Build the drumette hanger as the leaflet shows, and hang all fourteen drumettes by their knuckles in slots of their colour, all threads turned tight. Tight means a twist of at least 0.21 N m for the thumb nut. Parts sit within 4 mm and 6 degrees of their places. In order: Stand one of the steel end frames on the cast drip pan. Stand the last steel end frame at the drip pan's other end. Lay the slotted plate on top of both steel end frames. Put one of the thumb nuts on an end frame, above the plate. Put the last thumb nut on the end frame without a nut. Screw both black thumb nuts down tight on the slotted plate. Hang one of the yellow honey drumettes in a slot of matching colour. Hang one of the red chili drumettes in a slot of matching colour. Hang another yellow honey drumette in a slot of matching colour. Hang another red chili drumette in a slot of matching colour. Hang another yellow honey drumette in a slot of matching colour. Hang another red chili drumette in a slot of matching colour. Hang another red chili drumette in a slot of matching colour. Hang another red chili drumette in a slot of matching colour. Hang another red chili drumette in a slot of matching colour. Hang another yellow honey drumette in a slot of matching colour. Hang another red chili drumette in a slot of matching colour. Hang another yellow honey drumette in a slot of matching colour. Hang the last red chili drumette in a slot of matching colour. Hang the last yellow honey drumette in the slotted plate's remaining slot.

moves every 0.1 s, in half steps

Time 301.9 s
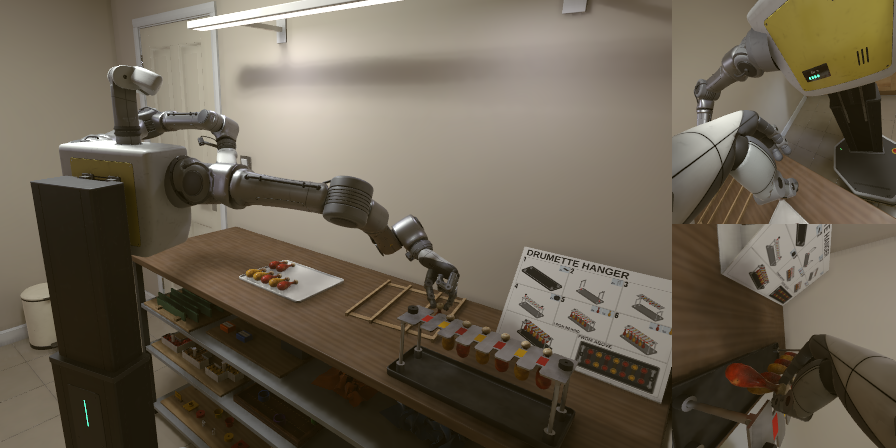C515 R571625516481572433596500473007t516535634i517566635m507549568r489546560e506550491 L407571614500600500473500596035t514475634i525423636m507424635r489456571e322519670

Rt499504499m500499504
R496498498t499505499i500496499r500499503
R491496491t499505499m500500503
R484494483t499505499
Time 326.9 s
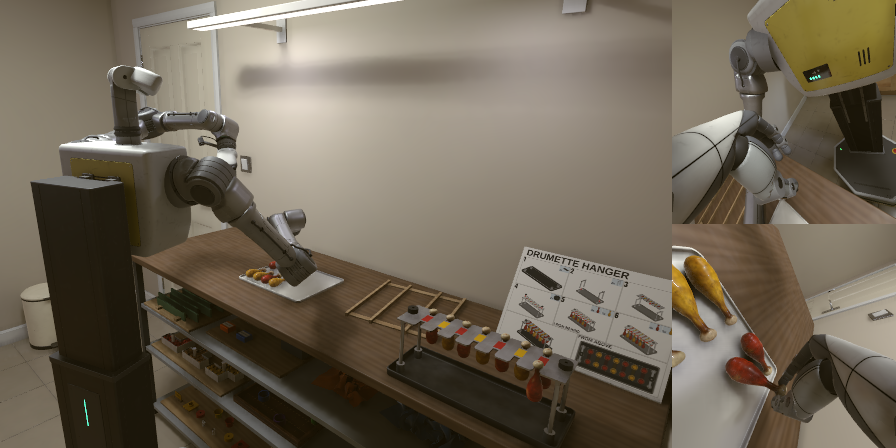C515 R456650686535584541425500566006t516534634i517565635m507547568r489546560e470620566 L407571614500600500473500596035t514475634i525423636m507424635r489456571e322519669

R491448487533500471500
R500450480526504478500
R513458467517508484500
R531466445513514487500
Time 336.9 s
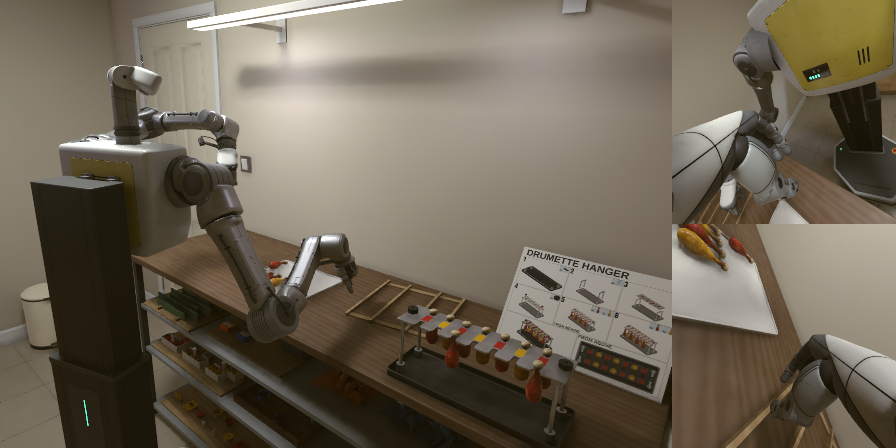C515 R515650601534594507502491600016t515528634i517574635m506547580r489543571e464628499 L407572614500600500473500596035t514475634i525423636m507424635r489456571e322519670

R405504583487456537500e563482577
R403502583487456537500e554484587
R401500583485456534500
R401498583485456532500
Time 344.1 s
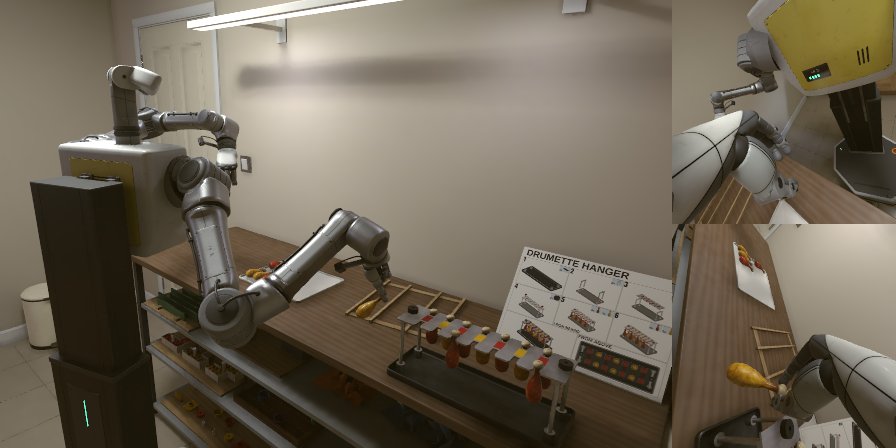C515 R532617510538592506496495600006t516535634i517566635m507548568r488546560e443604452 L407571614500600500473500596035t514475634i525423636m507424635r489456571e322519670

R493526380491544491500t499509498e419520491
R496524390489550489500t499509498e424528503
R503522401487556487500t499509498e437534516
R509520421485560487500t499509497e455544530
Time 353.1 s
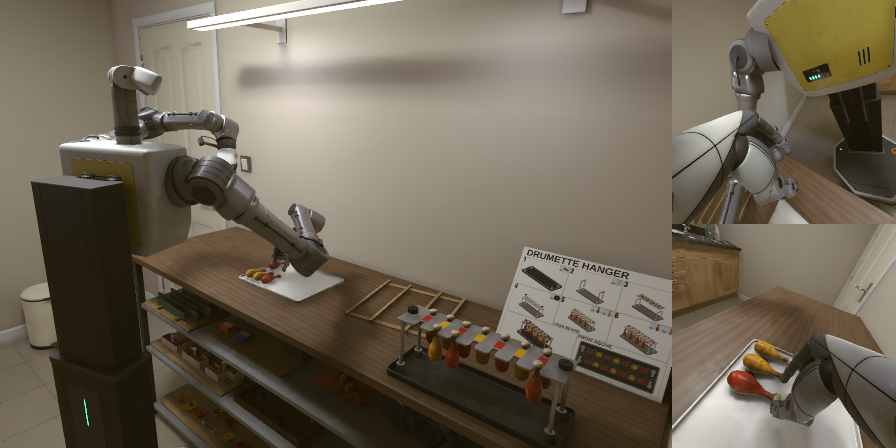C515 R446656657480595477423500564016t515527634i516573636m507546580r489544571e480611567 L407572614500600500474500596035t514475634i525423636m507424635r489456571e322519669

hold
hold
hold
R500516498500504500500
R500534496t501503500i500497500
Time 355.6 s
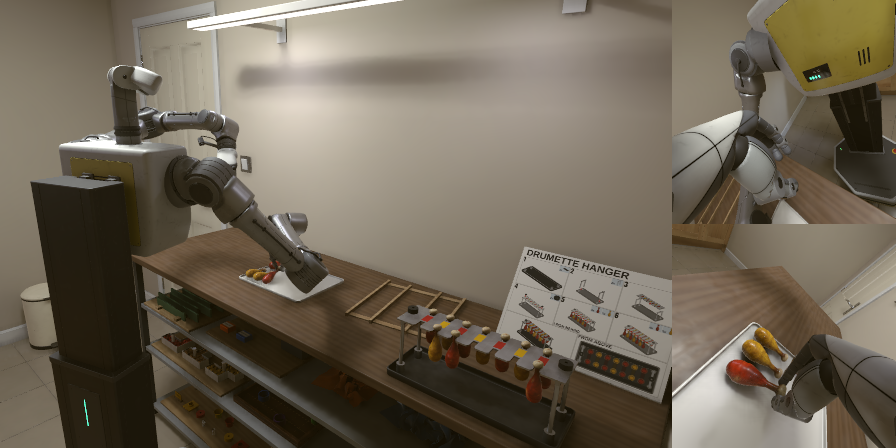C515 R446655656513598514424501565006t516534634i517565635m507548568r489546560e479619551 L407571613500600500473500596035t514475634i525423636m507424635r489456571e322519669

R489462491541500466500
R489454489537500468500
R491446489533500471500
R501440492524500480500
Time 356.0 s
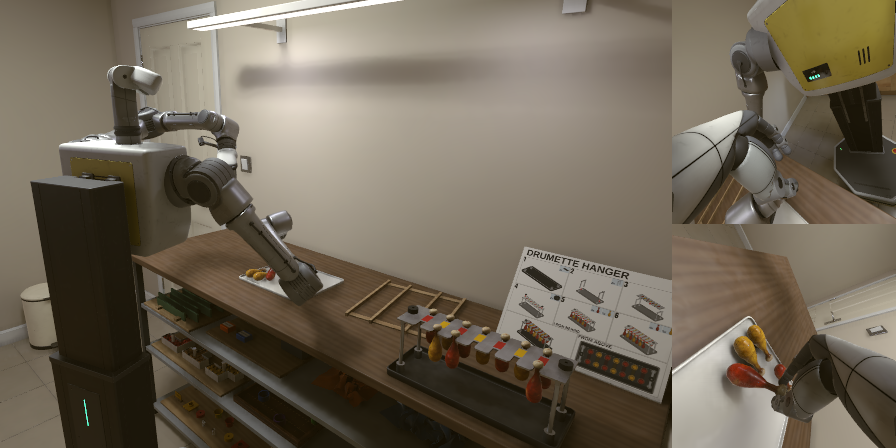C515 R445645655534586539424500565006t516534634i517565635m507548568r489546560e476624542 L407572614500600500473500596035t514475634i525423636m507424635r489456571e322519670

R518438494515500491500
R550432493508498501500
R577426489507496507500
R597424483505496512500e577432465
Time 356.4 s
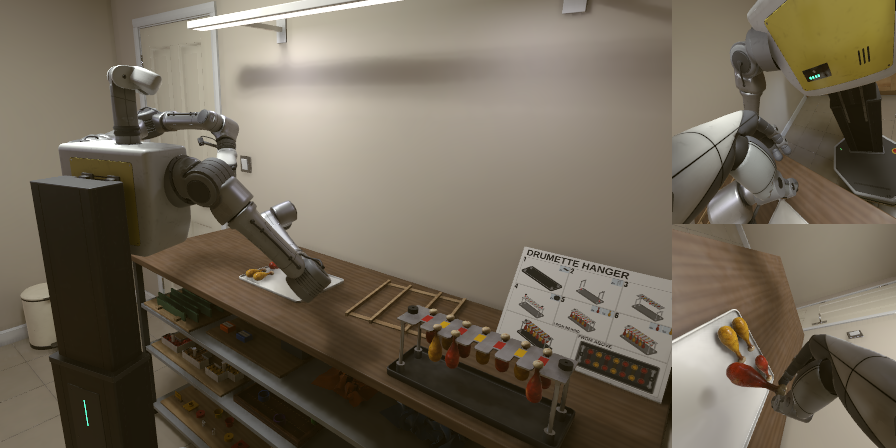C515 R454631654535581547423496564006t516534634i517565635m507548568r489546560e484617538 L407572614500600500473500596035t514475634i525423636m507424635r489456571e322519670

R602426477505494514500e574426455
R604430468505494514500e571418443
R603432460505496514500e562414436
R602440448505496514500e553414425
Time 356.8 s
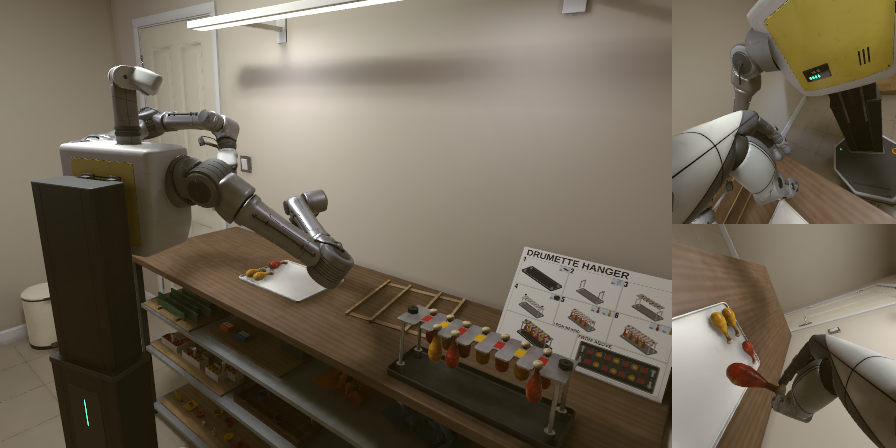C515 R473618649526582551422487561006t516534634i517565635m507548568r489546560e498601526 L407571614500600500473500596035t514475634i525423636m507424635r489456571e322519670

R597446439505494512500e541416418
R589454423505494510500e528422411
R578460410505496510500e511434407
R567470397505496508500e497450402
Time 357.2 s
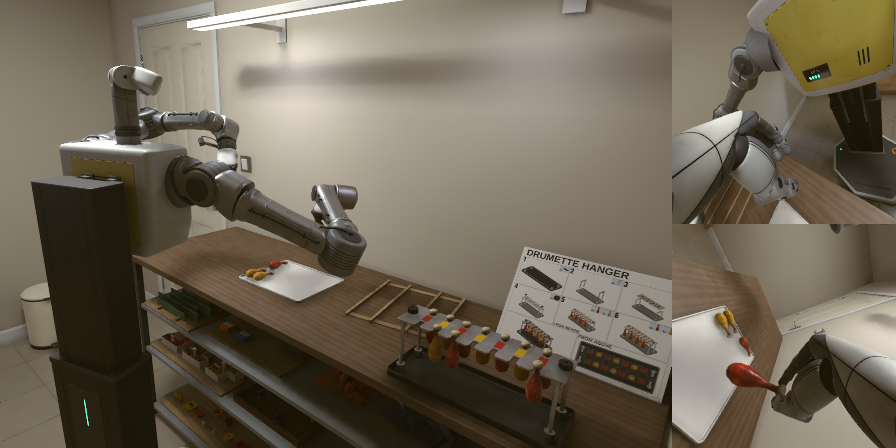C515 R495607633517581556421477557006t516534634i517565635m507548568r489546560e504584506 L407572614500600500473500596035t514475634i525423636m507424635r489456571e322519670

R556478388505496506500e481470401
R543490382502496504500
R535496378502498502500
R529502375502498500500
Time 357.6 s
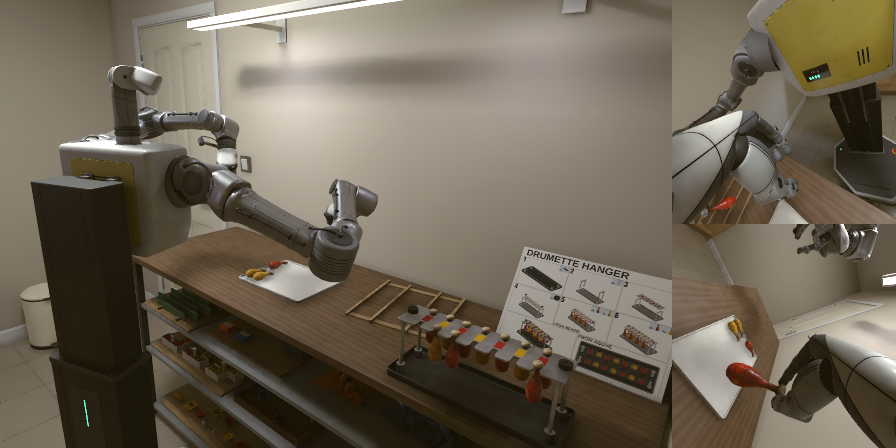C515 R505603609513579559420473554006t516534634i517565635m507548568r489546560e497581485 L407571614500600500473500596035t514475634i525423636m507424635r489456571e322519670

R524508373502498500500
R520512374502498498500
R518514372
R516518372500500496500e431514430
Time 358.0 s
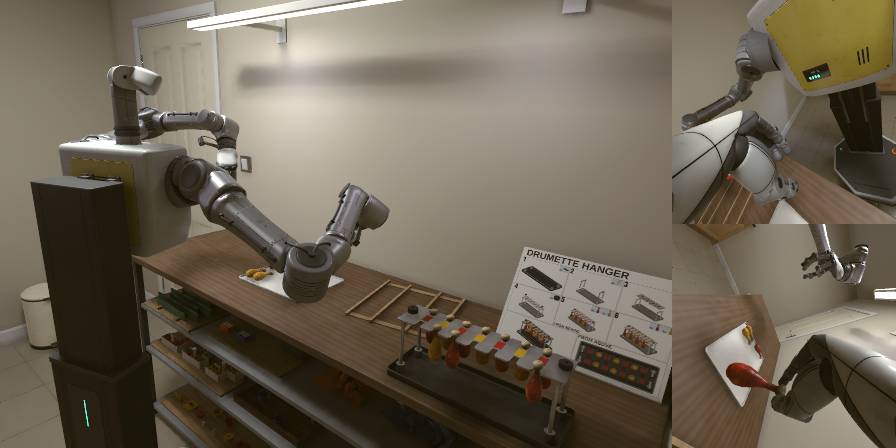C515 R509604587514578562419473553006t516534634i517565635m507548568r489546560e483585467 L407571614500600500473500596035t514475634i525423636m507424635r489456571e322519670

R516520372499500494500e430512436
R518522372501500494500e430510442
R518522372501500494500
R520524374499502492500
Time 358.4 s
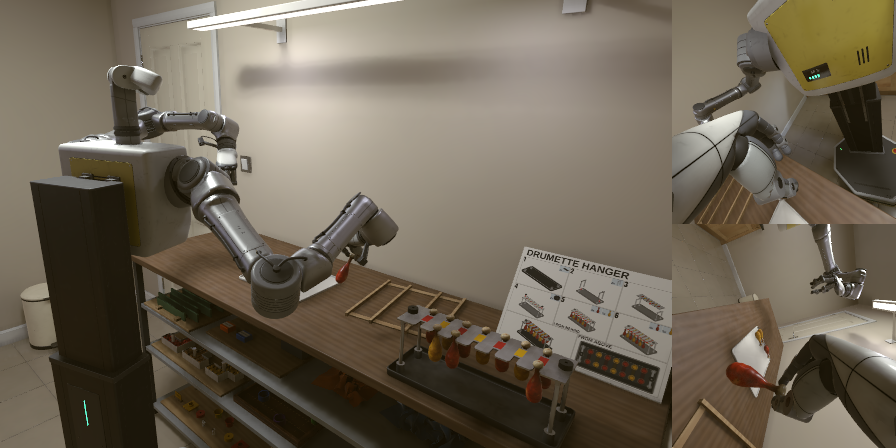C515 R514608558518575563418476552006t516534634i517565635m507548568r489546560e468587454 L407572614500600500473500596035t514475634i525423636m507424635r489456571e322519670

R522526373499502490500
R527526375501502490500e447502469
R531526377501502490500e455500474
R535528378501504488500e466500481
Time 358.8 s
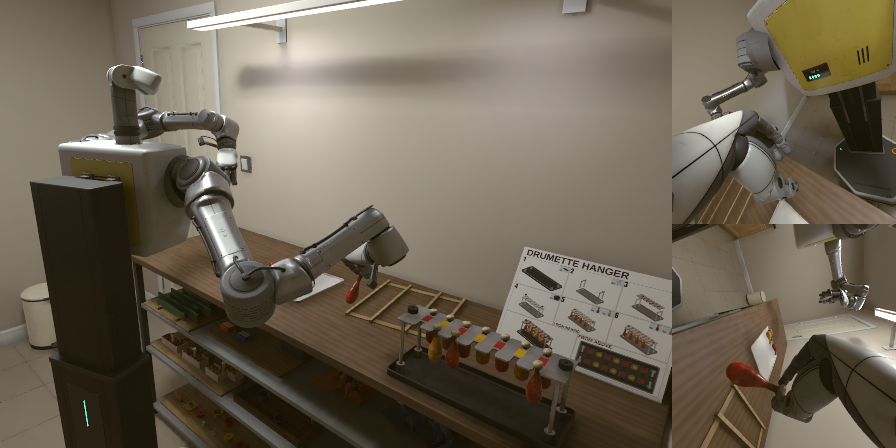C515 R520612533525572565417481553006t516534634i517565635m507548568r489546560e456588448 L407571614500600500473500596035t514475634i525423636m507424635r489456571e322519670

R539528378499504486500
R541528382499504486500
R545530383501506486500
R552532389501506484500
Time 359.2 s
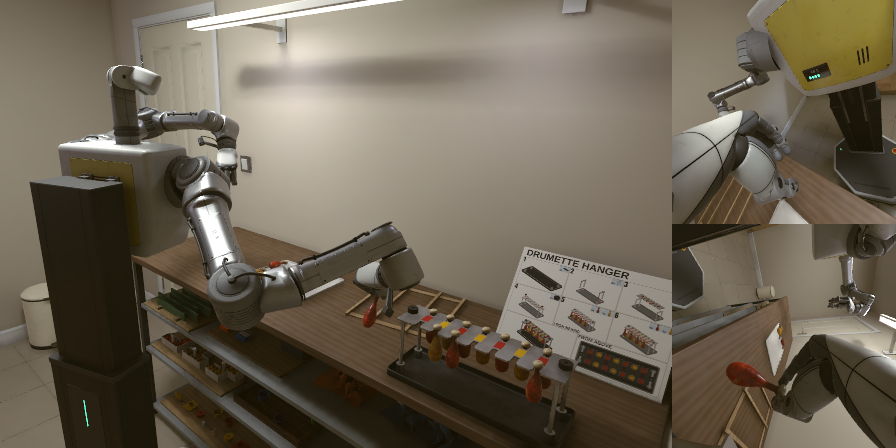C515 R530617509534568565417489555006t516534634i517565635m507548568r489546560e452589446 L407571614500600500473500596035t514475634i525423636m507424635r489456571e322519670

R557532394500506482500e517498506
R558530412499506484500e529494511
R556528435499506488500e536496519
R545522466499506492500e534500521
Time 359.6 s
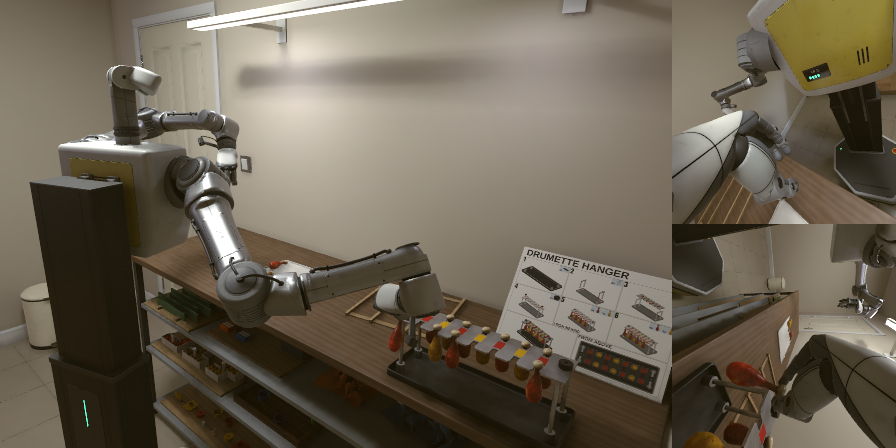C515 R542621492543562565418497557006t516534634i517565635m507548568r489546560e458588448 L407571613500600500473500596035t514475634i525423636m507424635r489456571e322519670

R531516489498504496500
R514512499
hold
hold
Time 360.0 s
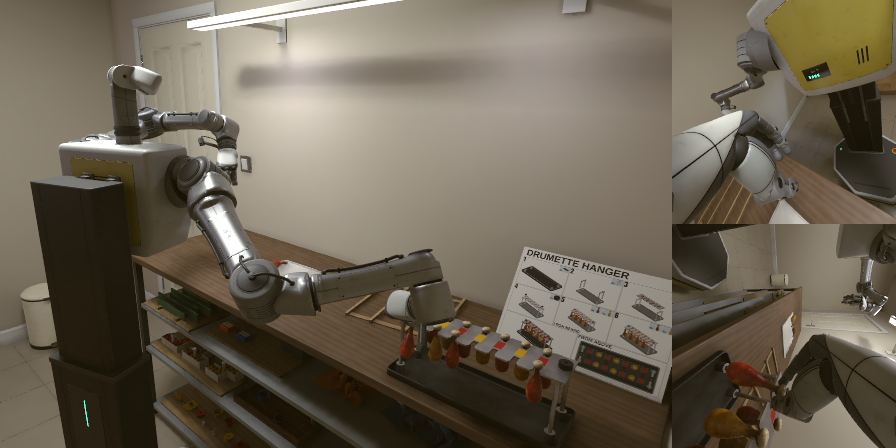C515 R548624490546561564419499559006t516534634i517565635m507548568r489546560e462588450 L407572614500600500473500596035t514475634i525423636m507424635r489456571e322519670

hold
hold
R498500500500500498500
hold
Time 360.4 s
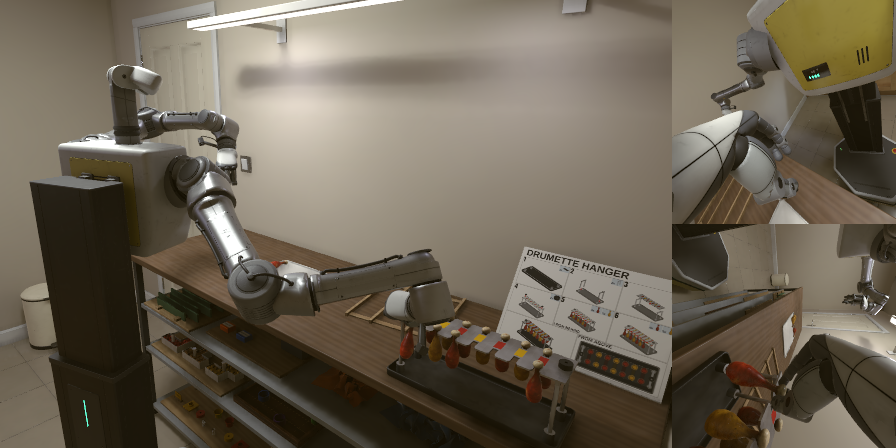C515 R548624490547561564419500559006t516534634i517565635m507548568r489546560e461588450 L407571614500600500473500596035t514475634i525423636m507424635r489456571e322519670

hold
R496498498
hold
hold
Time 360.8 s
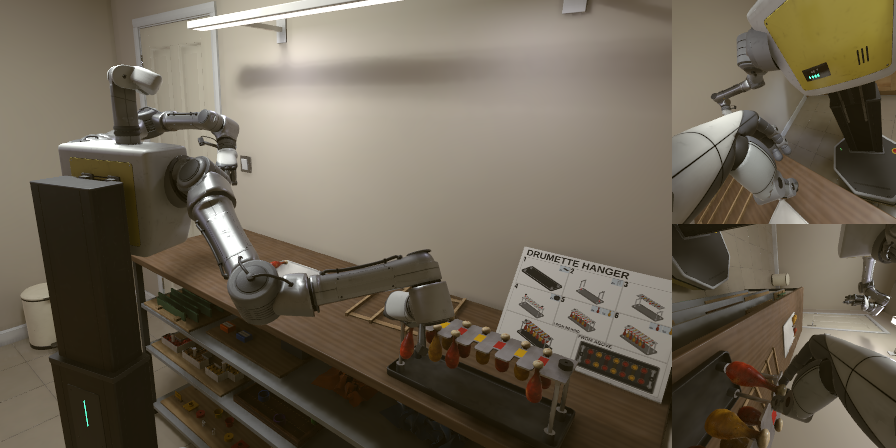C515 R548624490547561564419500559006t516534634i517565635m507548568r489546560e461588450 L407571614500600500473500596035t514475634i525423636m507424635r489456571e322519670

R507498505
R515500515
R520500522
R520500522
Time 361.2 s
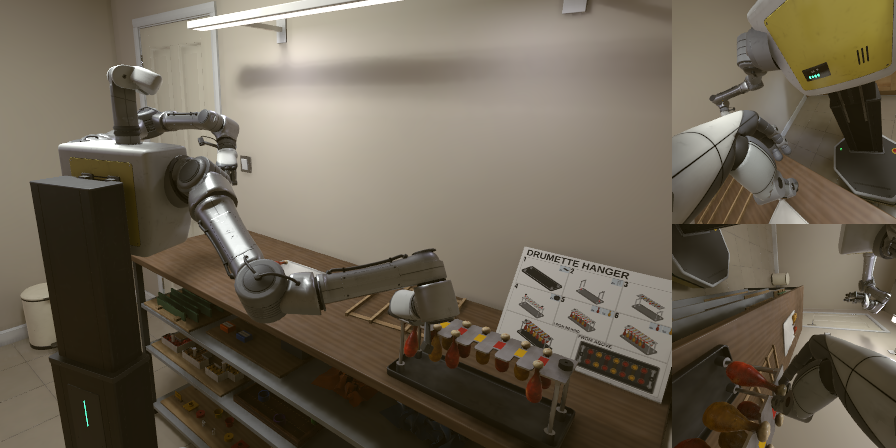C515 R552625493547561564419500559006t516534634i517565635m507548568r489546560e464588452 L407572614500600500473500596035t514475634i525423636m507424635r489456571e322519670

R516502521
R509506515t501506498i501494498
R503504508t500502499i500498499
Rt500499500i500501500
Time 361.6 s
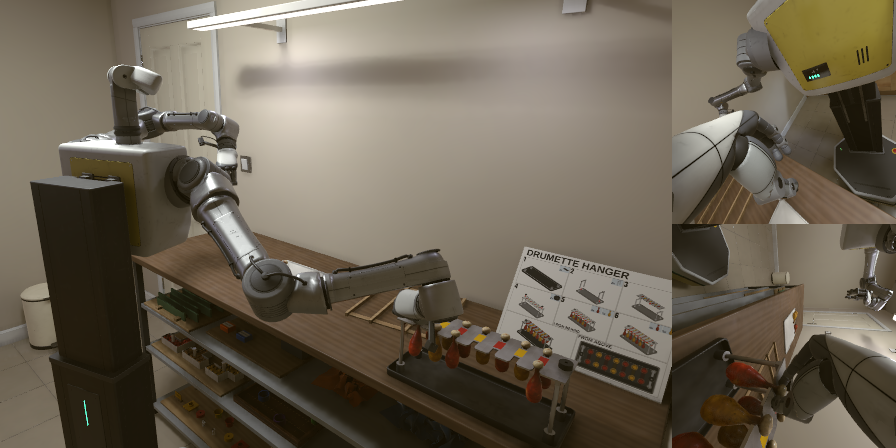C515 R554626496547561564419500559008t516533634i517566635m507548568r489546560e467589455 L407572614500600500473500596035t514475634i525423636m507424635r489456571e322519670

hold
Ri500501500
Rt500499500i500501500
Rt500497500i500503500
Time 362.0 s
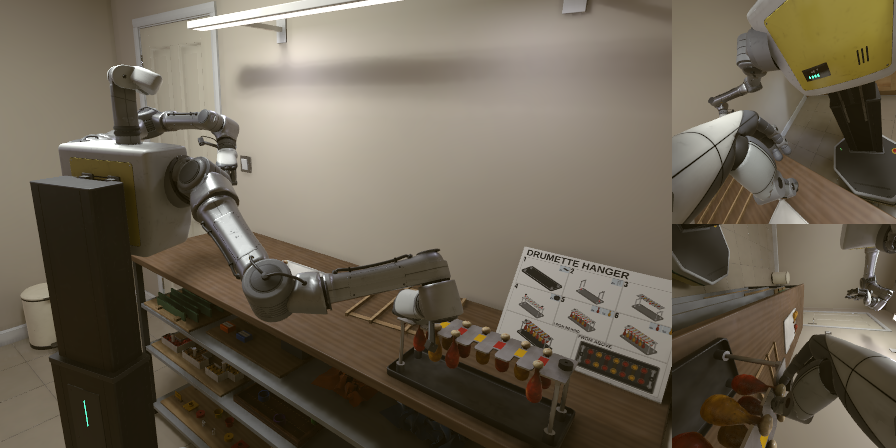C515 R554626496547561564419500559009t516532634i517567635m507548568r489546560e467589455 L407571614500600500473500596035t514475634i525423636m507424635r489456571e322519670

Rt499495500i499506500m500500502r500499503
Rt499497500m500500505r500498506
Rm500497506r500497507
Ri500501500m500499507r500499506
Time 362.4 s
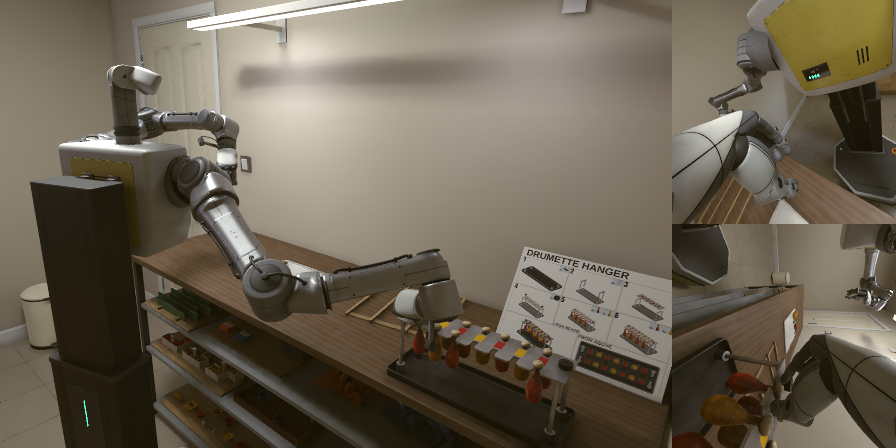C515 R554626496547561564419500559015t515528634i516574636m507546573r489543566e467589455 L407571614500600500473500596035t514475634i525423636m507424635r489456571e322519670

Rm499501505r500500505
Rm499501504r500500504
hold
Rm500500502
Rm500500502
hold
R498496498
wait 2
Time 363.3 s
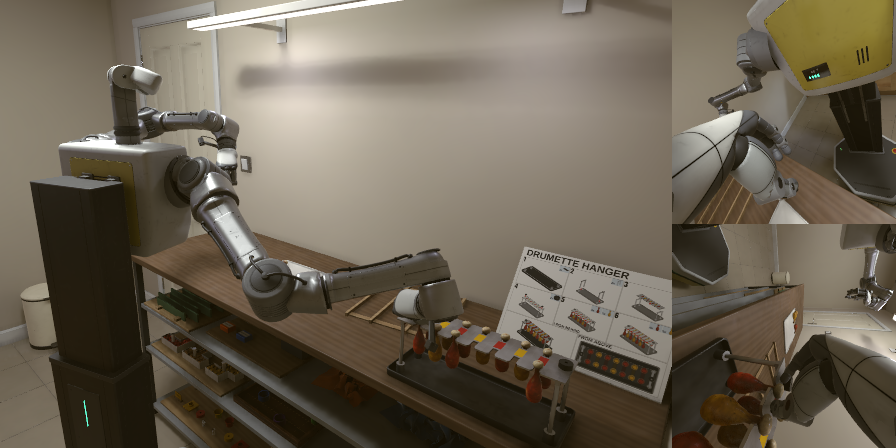C515 R554626496547561564419500559016t515528634i516574636m507546580r489543571e467589455 L407572614500600500473500596035t514475634i525423636m507424635r489456571e322519670

hold
R494476503t500499500
R491456511498500502500
R479454532497500506500
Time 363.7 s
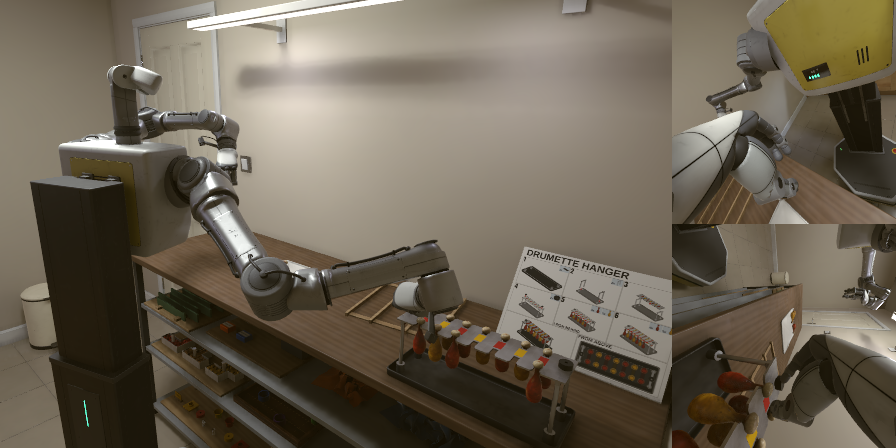C515 R554620498546563563419500559016t515528634i516574636m507546580r489543571e467588454 L407571614500600500473500596035t514475634i525423636m507424635r489456571e322519670

R463464556495500509500e484490483
R447472581491502513500
R437474600488502517500
R434478611488500519500
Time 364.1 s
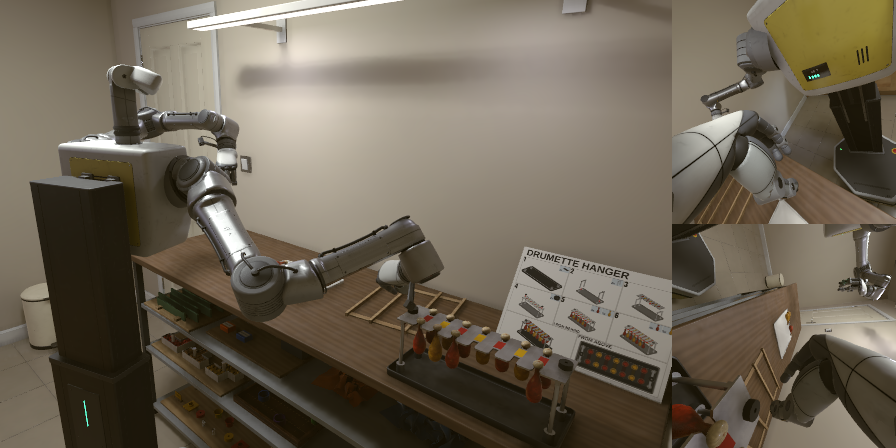C515 R543615515540572557420497561017t515527634i516574636m507546580r489543571e463586450 L407571614500600500473500596035t514475634i525423636m507424635r489456571e322519670

R432482613488500519500e510486499
R432486613486500519500
R432488613486502519500
R432490613484502522500
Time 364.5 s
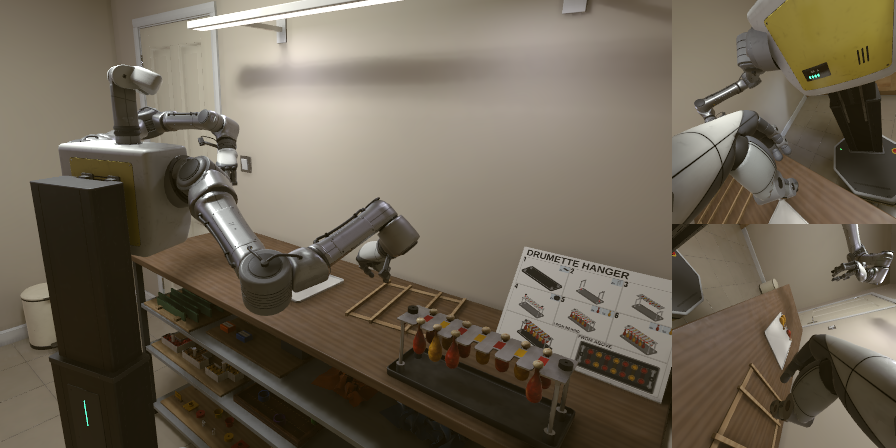C515 R529614538530582548422492562017t515527634i516574636m507546580r489543571e466583450 L407572614500600500473500596035t514475634i525423636m507424635r489456571e322519670

R432494613484502522500e553472525
R432500613482502522500
R432508613478502524500
R432518613476502524500
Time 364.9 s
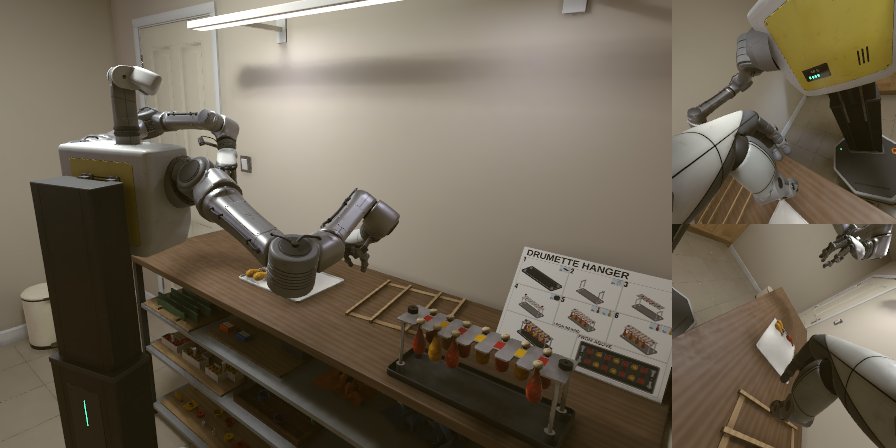C515 R516615561516593534425489565017t515527634i516574636m507546580r489543571e478576457 L407571614500600500473500596035t514475634i525423636m507424635r489456571e322519670

R432526609474502522500
R430532607476502520500e580466583
R429536603478500518500
R427538601481500514500
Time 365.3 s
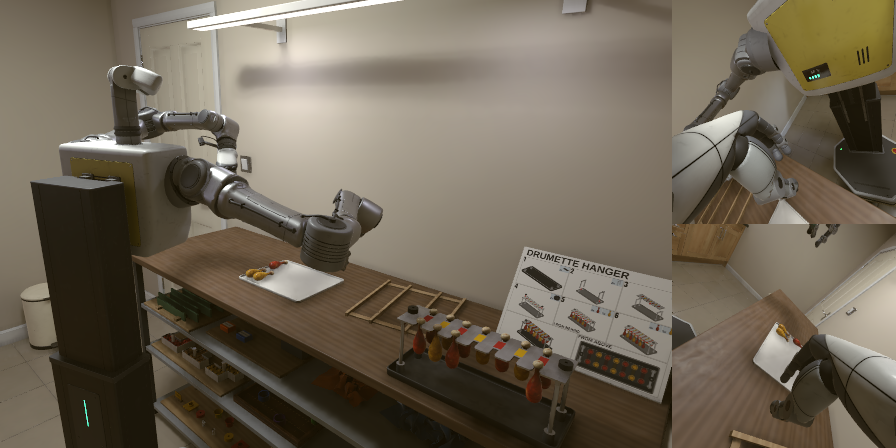C515 R503622580504598519427490567017t515527634i516574636m507546580r489543571e495569474 L407571614500600500473500596035t514475634i525423636m507424635r489456571e322519670

R425536599485500509500
R423534599487500507500
R421532600489498507500
R421530600490498505500
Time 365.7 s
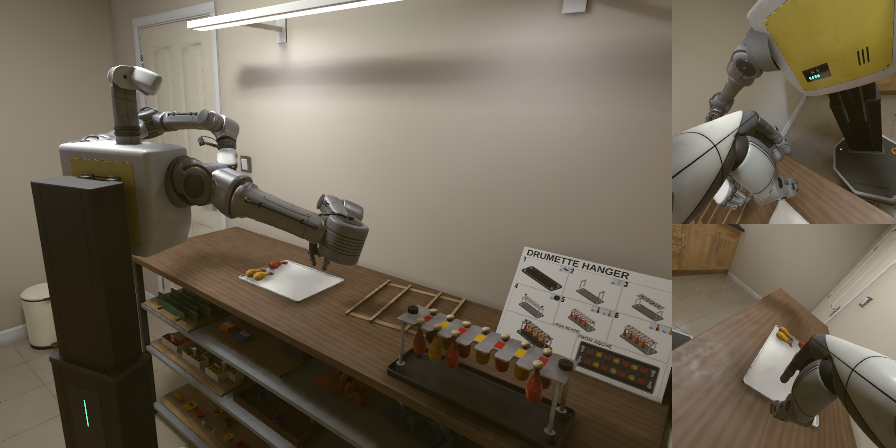C515 R485631603496600506427493568017t515527634i516574636m507546580r489543571e504574496 L407571614500600500474500596035t514475634i525423636m507424635r489456571e322519670

R421530600492498505500e503582618
R419530602492498505500
R419530602492496503500
R419528600494496501500
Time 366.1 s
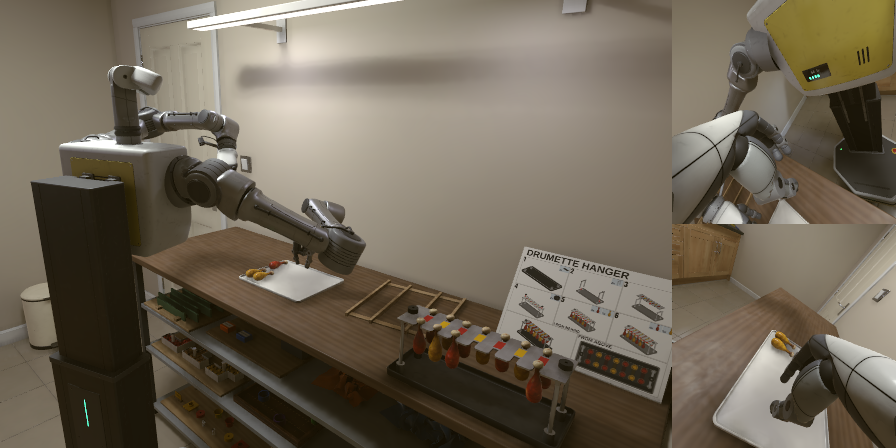C515 R470638624493600499425496566017t515527634i516574636m507546580r489543571e504589520 L407571614500600500473500596035t514475634i525423636m507424635r489456571e322519670

R419528600494498501500
R419530600494498503500
R419530600494498503500
R421532600496496500500
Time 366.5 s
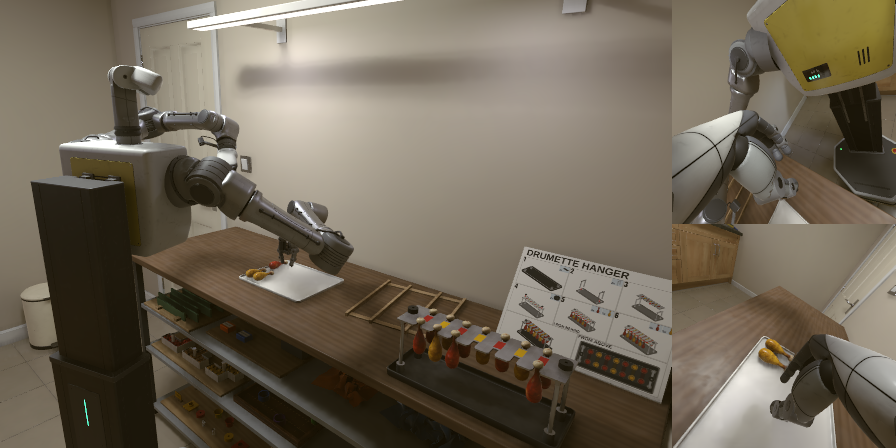C515 R453645644491599493424498565017t515527634i516574636m507546580r489543571e497600545 L407571614500600500473500596035t514475634i525423636m507424635r489456571e322519669

R421534598496496500500
R428534589496498500500
R437534576498498500500
R455532554500498500500
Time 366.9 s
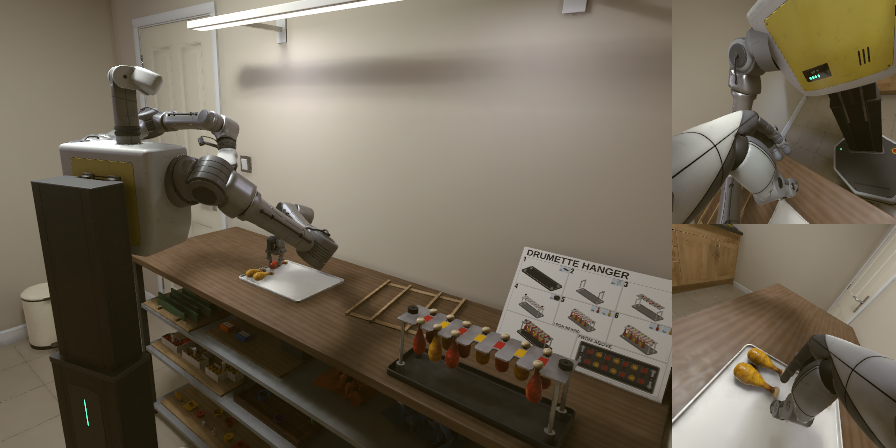C515 R440652662491599489422499563017t515527634i516574636m507546580r489543571e487604566 L407572614500600500473500596035t514475634i525423636m507424635r489456571e322519669

R471528533
R487516513
hold
hold
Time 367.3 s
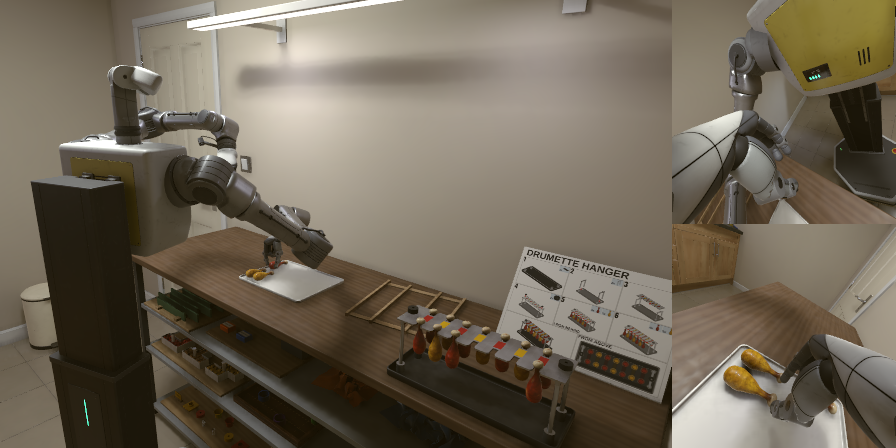C515 R437655665491599490422499563017t515527634i516574636m507546580r489543571e483606571 L407571614500600500473500596035t514475634i525423636m507424635r489456571e322519669

hold
hold
R498498500
R498508498
R497526494498504498500
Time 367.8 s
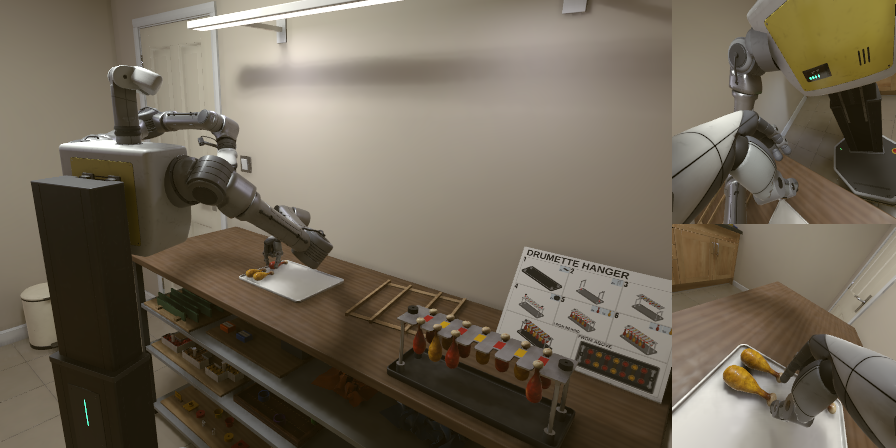C515 R437656665491599490422499563017t515527634i516574636m507546580r489543571e482606571 L407571614500600500473500596035t514475634i525423636m507424635r489456571e322519669

R499538492t501504500i500496500
R500536496t501505500i500494500
R498524498t501505500i500494500
Rt501504500i501494500
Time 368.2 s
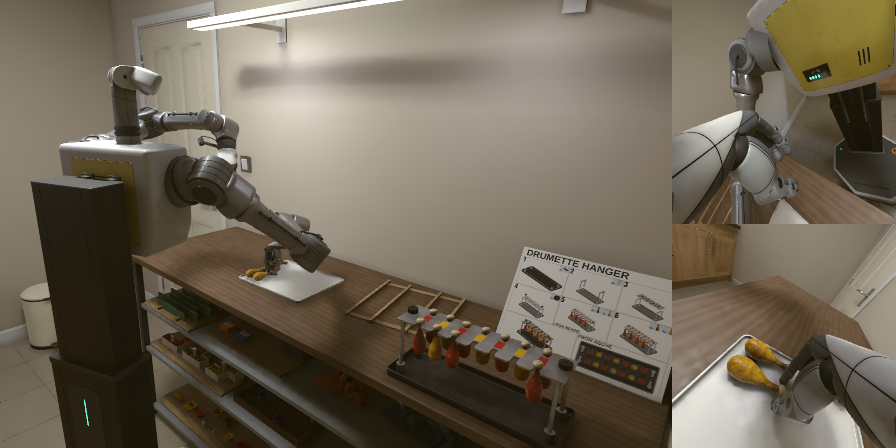C515 R438663664491599489424500564010t515532634i516569636m507547580r489543571e481609570 L407571614500600500473500596035t514475634i525423636m507424635r489456571e322519669

R498502498t501504500i501494500
R498498498t500499500i500498500
Rt500504499i500495498r500500499
Rt501509497i501491496m500500497r500500497
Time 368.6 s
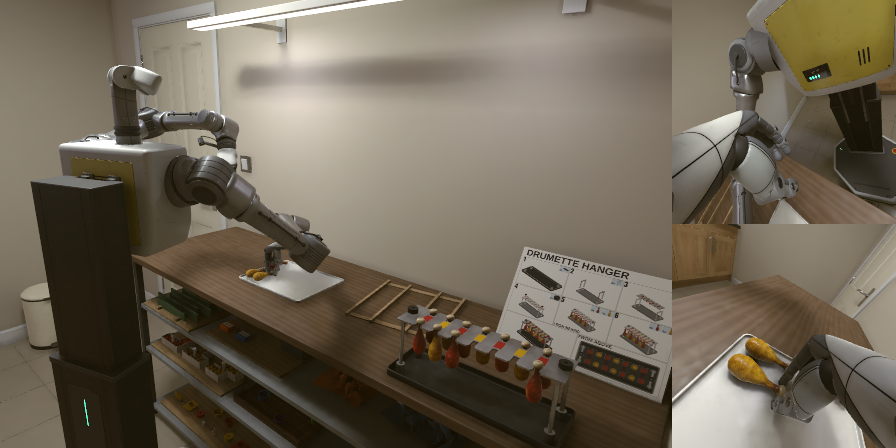C515 R437663664491599489423500564008t516532634i517566636m507547580r489543571e480609570 L407571614500600500473500596035t514475634i525423636m507424635r489456571e322519669

Rt501510497i501492497
Rt501510497m500500496r500500497
Rt501509498m500500497r500500497
Rt501509498m500500497r500500497
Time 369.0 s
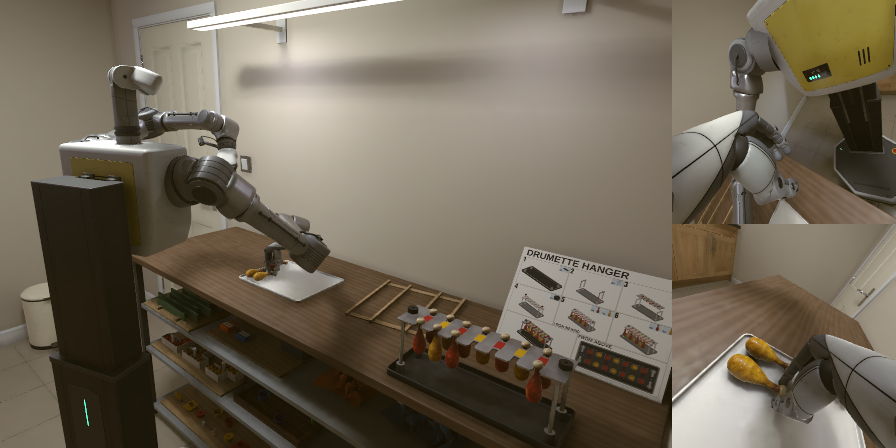C515 R438663664491599489423500564006t516534634i517565635m507547576r489543567e480609570 L407571614500600500473500596035t514475634i525423636m507424635r489456571e322519669

Rt501509498m500500497r500500497
R498494498506500495500
R496486496515500489500t501509498m500500497r500501497
R493478493526500478500
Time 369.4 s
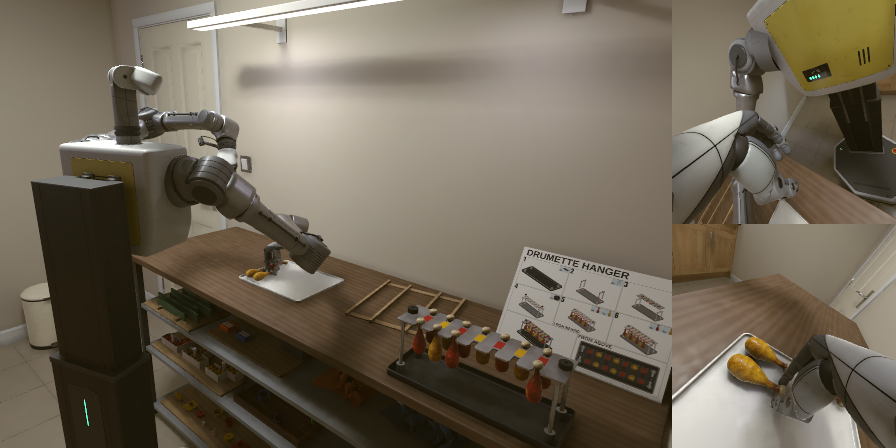C515 R438663664493599492423500564006t516534634i517565635m507547573r489543564e481609568 L407572614500600500473500596035t514475634i525423636m507424635r489456571e322519669

R491468489537500468500t501509498m500500497r500501498
R491462489545500464500e495530448
R489464489548500459500t501509497m500501497r500501498
R489464489548500459500
